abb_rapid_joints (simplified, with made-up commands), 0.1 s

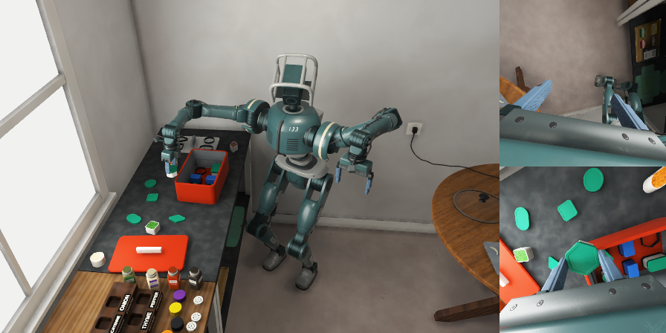R joints 102 58 -94 84 -91 97 -85, 513 -388 195, 5 -11 -99, -94 -35 -1, 56. L joints 6 128 4 91 129 -98 4, 345 468 368, 0 0 -100, 0 -100 0, 110. Torso joints 350. Base. Camera 1560 915 1351, -64 -50 -58, -60 80 -2
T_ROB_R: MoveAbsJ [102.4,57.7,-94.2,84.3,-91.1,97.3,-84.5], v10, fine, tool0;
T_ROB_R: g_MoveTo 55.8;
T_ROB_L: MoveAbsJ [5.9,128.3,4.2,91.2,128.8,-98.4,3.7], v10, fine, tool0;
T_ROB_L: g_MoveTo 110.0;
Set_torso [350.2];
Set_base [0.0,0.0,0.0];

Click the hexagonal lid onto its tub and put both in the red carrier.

T_ROB_R: MoveAbsJ [103.2,68.6,-93.0,99.0,-90.4,99.3,-82.2], v600, fine, tool0;
T_ROB_R: g_MoveTo 46.2;
T_ROB_L: MoveAbsJ [6.0,128.3,4.2,91.3,128.7,-98.4,3.7], v10, fine, tool0;
